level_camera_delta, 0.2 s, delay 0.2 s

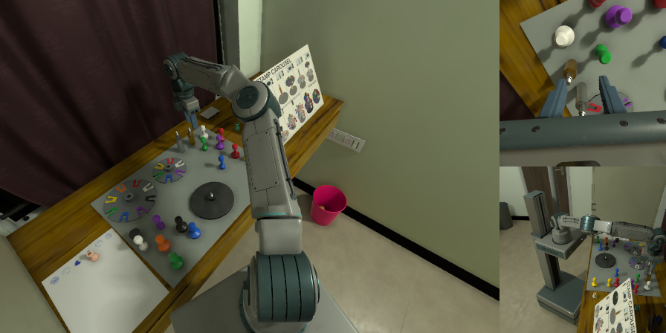R -226 566 722, 1 100 -1, 59 -1 -81, 42. Base. Camera 696, 0 75 66, 100 0 0

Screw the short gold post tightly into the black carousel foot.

R484504511501494500500 B500500500
